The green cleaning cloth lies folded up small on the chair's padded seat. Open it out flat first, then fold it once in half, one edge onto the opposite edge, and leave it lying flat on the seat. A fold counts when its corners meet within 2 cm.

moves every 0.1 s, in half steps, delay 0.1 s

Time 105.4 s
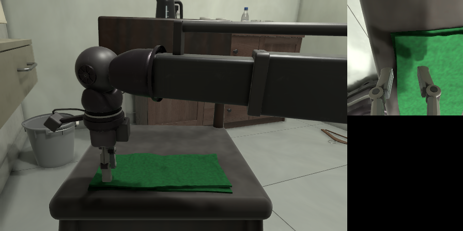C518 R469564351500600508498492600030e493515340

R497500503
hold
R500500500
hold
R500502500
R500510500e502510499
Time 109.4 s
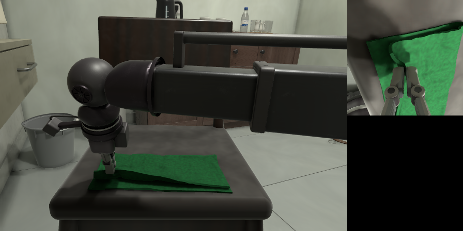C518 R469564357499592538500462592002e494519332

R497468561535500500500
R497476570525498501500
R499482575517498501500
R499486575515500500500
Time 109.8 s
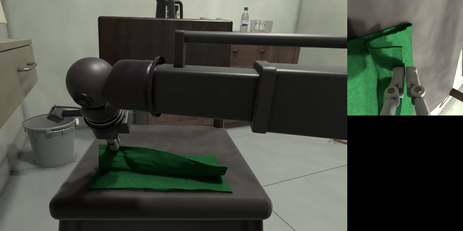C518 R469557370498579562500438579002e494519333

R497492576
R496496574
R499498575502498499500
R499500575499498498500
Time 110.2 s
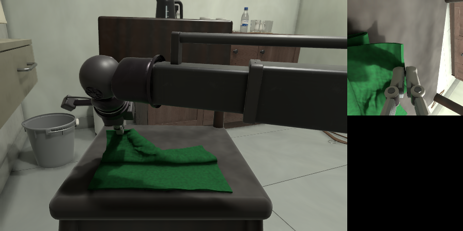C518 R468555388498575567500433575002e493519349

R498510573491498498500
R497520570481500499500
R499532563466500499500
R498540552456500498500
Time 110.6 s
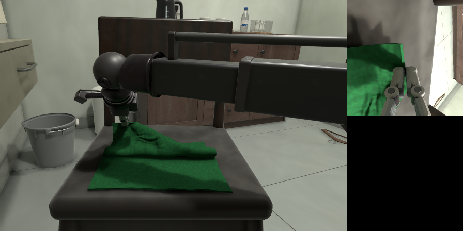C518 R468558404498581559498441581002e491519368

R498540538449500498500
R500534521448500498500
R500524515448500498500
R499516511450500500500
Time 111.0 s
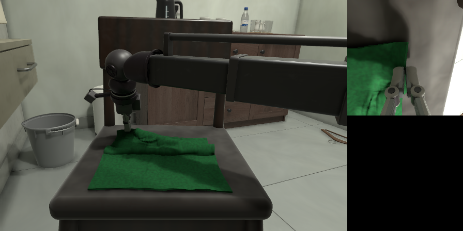C518 R468566411499596529498471596001e490519384

R499508511454500499500
R500502508464500498500
R499500504479498500500
hold
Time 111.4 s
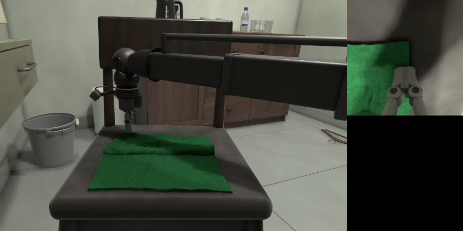C518 R467568413500600496498504600000e488519401

hold
hold
hold
R500500500500500500528
hold
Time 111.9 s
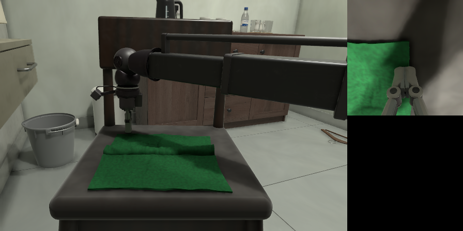C518 R467568413500600493497507600000e488519402

hold
hold
hold
hold
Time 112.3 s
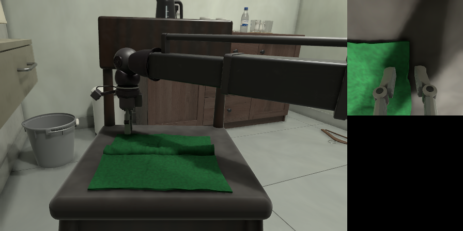C518 R467568413500600493497507600027e488519402

hold
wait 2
R500500500509500504500
R501500498523500508500
R503496495537500512500
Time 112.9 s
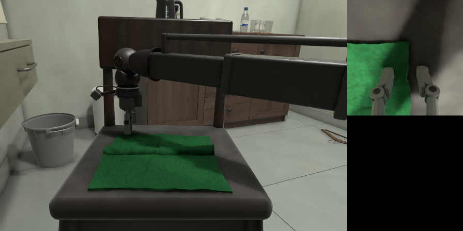C518 R467568413498600498497502600028e490519398

R503488495549502517500
R505476494556504519500
R508466493556506521500
R532470489539522520500
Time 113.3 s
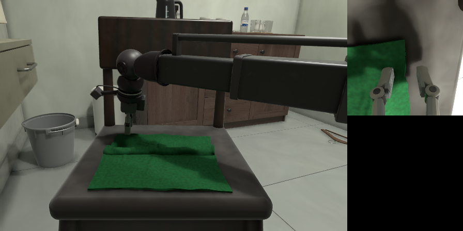C518 R468564412486593534501466594028e498519380

R564482484515542523500
R580492483501554525500
R584498482495558524500
R584500482493558525500
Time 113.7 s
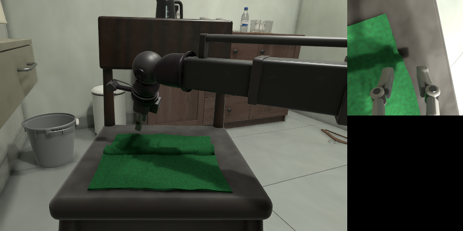C518 R480561409484586549531457585028e509519373

R585500484493558525500
R583500484493558525500
R582500482495558524500
R582500482495556524500
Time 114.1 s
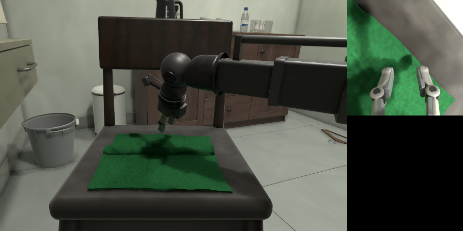C518 R498561406489586550571471564028e525519368

R582500482496556524500
R580500483496556524500
R577500484498552523500
R565500487499544519500
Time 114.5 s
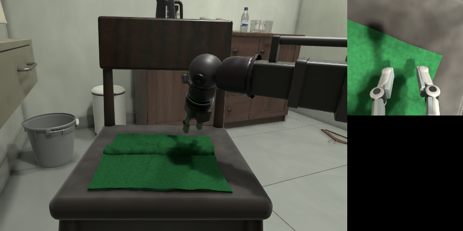C518 R518561401496586551597491524028e543519362

R547500491500534515500
R527500494500520508500
hold
hold
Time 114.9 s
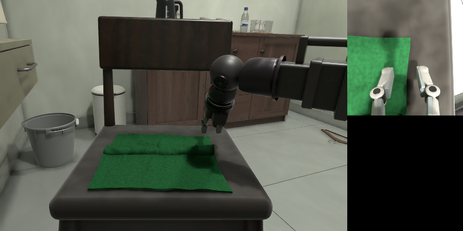C518 R527561399498586551600500503028e549519360

R498500501500500500500
hold
R500502500
R500510500e500510500
R500518500e500518500
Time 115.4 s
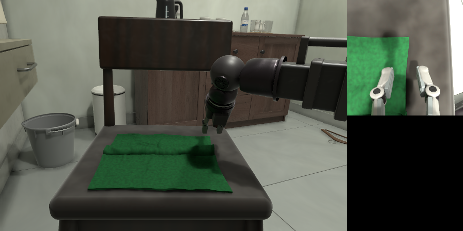C518 R527561399498586552600500503028e549519360

R500520500e500520500
hold
hold
hold
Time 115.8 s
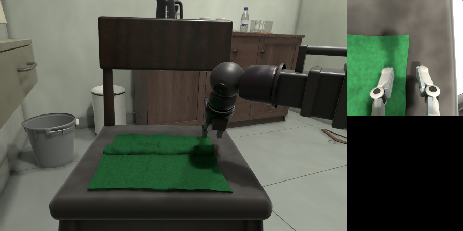C518 R527564399498586552600500503028e549523360

hold
R496510507488502503500
R489520513474506505500
R488524516467506508500
R489524513460506507500
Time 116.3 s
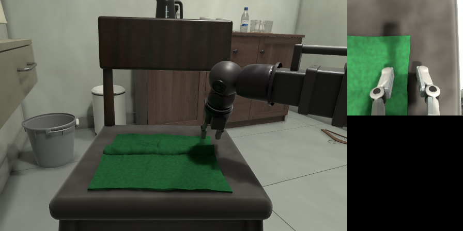C518 R526567401497591541600503500028e547522368

R495520510458504506500
R498516507458500506500
R501508504462500507500
R501504504470500504500
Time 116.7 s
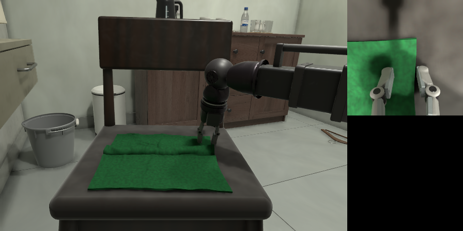C518 R525571403493599511600508497028e547522382

R499500502482498503500
hold
R500500500500500500500
hold
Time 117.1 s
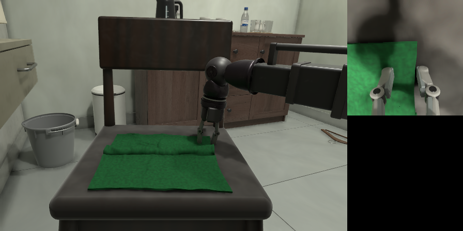C518 R525571404491600500600509496028e547522386

hold
hold
R500502500
hold
hold
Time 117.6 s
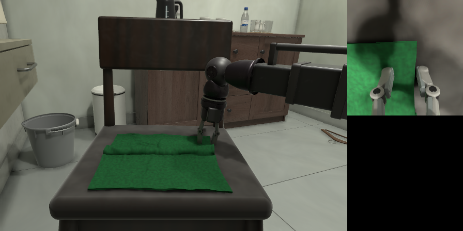C518 R525571404491600500600509496028e547522386

hold
R498502501500500500490
R498502501500500500490
R498500501501500502490
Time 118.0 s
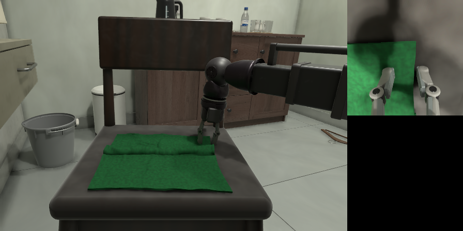C518 R525571404492600500600508496026e547523386

R496502499501500504490
R494502500501500504490
R492502500501500502492
R492502500499500502494
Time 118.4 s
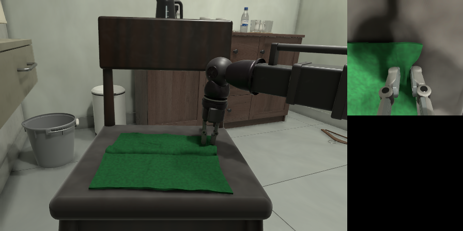C518 R526571403493600500600508496011e547523386

hold
hold
hold
hold
R498500501500500500490
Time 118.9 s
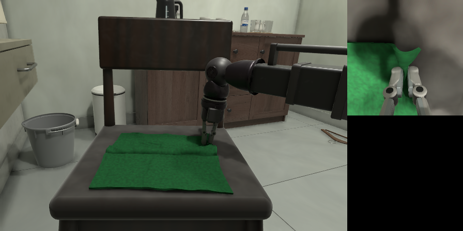C518 R525571403491600500600509496005e547523386

hold
hold
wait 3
R502498499
R502496499
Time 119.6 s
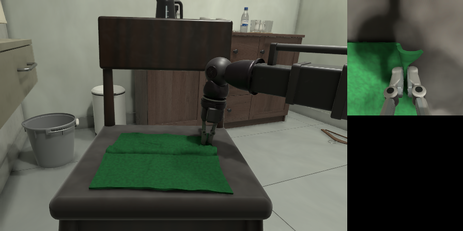C518 R525571403491600500600509496003e547522386

R500496500
hold
hold
R501500504
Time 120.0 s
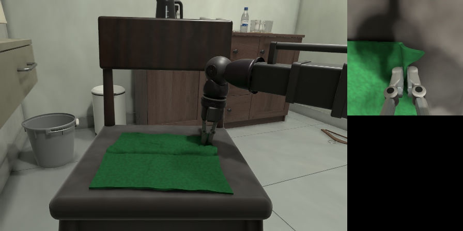C518 R525571403491600500600509496003e547522386

R506500515
R510500528
R511500532
R510500528
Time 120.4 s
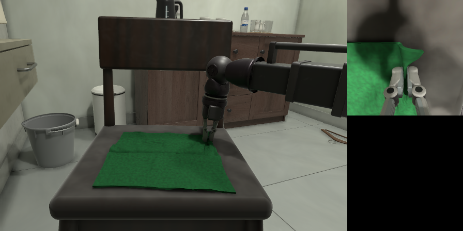C518 R526571408491600500600509496003e548522389

R507500517
hold
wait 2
R500492500e500492500
R500484500e500484500
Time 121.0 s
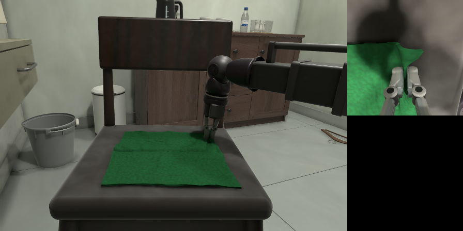C518 R527570410491600500600509496003e549521392

R500480500e500482500
hold
hold
hold
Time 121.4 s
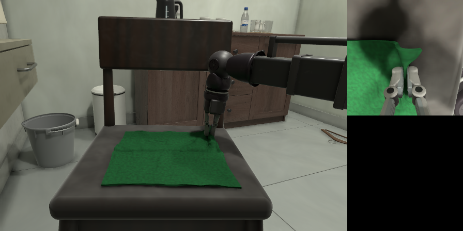C518 R527567410491600500600509496003e549519392

R492496500501500516500
R482490501501500533500
R477482500500500544500
R471474500500498550500
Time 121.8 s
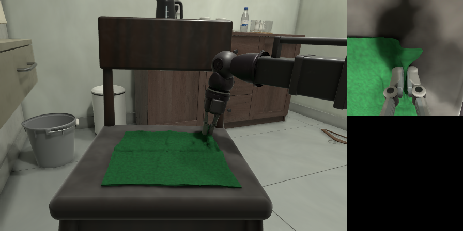C518 R525567411479598500598521496003e552519392

R460464499500498552500
R450458500500498550500
R435456500501498546500
R425458499501498539500
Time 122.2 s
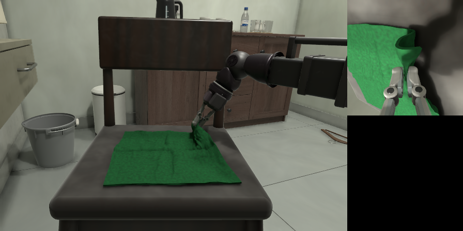C518 R515559410442581499581558497003e559519391

R418466499502498529500
R416476499502498520500
R416488499
R416498499502498499500
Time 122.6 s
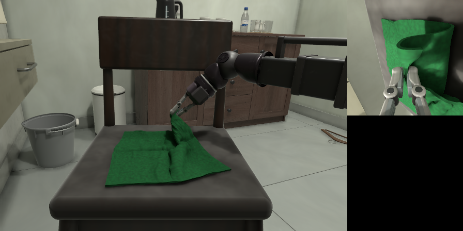C518 R500553410428569500569572499003e552519392

R416508499502496493500
R420518498502498485500
R431536499501498468500
R444546500501498454500
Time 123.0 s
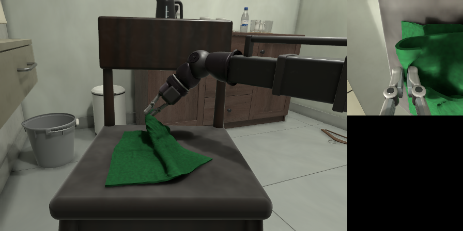C518 R481555410432573499573568501003e533519393

R459546501500500448500
R471540500501500446500
R483532499501500446500
R489524499501500446500
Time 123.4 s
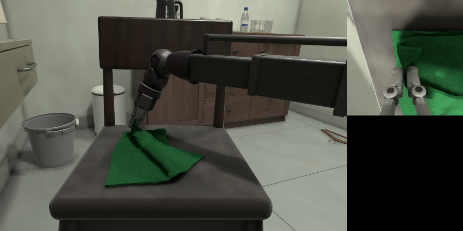C518 R471564410463593499593537502003e510519395

R490516501501500446500
R490506501501500446500
R490496501502500448500
R489488499502500449500
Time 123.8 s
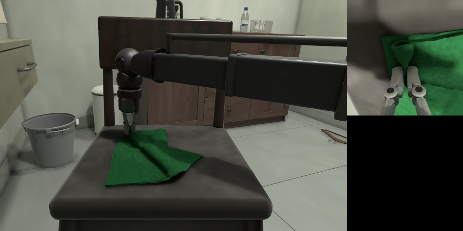C518 R469568410503600500600497502003e489519395

R492482500500502456500
R494482500500502465500
R496490499501500481500
hold
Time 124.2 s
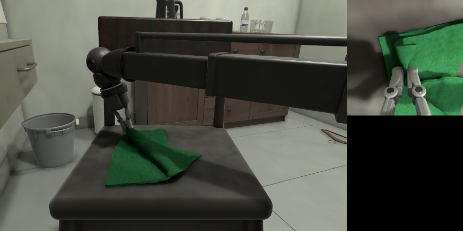C518 R467565410535594501594465501003e472519396

hold
hold
R510500505
R519498509
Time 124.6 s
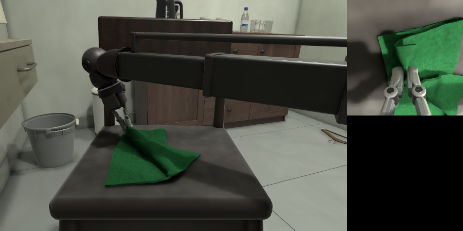C518 R468564410537593501593463501003e471519396

R516498506499500498500
hold
hold
hold
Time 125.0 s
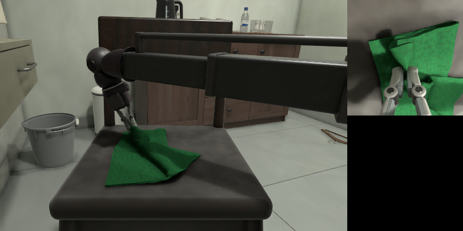C518 R470564411538593501593462501003e473519397

R500504500
R500514500e500514500
R500520500e500520500
R500518500e500518500
hold
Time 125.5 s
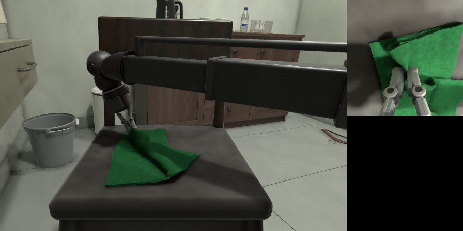C518 R470567411538593501593462501003e473521397

hold
hold
hold
R500500500500500500524
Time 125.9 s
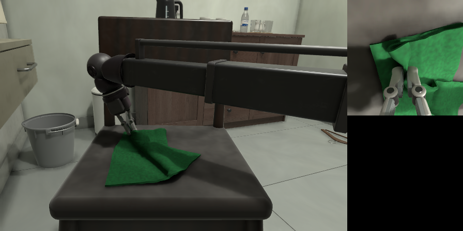C518 R470568411538593501593462501003e473522397

hold
hold
hold
hold
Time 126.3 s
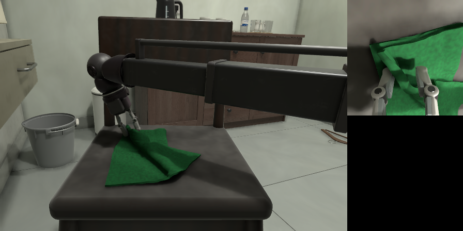C518 R470568411538593501593462501027e473522397

hold
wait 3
R500500500511498503500
R499502498525494507500
R503498495539492512500
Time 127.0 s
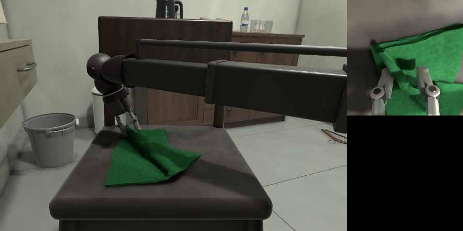C518 R470568411536593507593464500027e473522395

R503490495550490515500
R502478493557488517500
R505466494557488519500
R517464487549478519500
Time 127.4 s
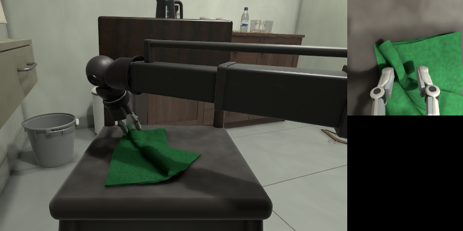C518 R471564410522585549597478496027e482522374

R536466475540466517500
R560478464525454516500
R577490457508444512500
R584498453499438511500
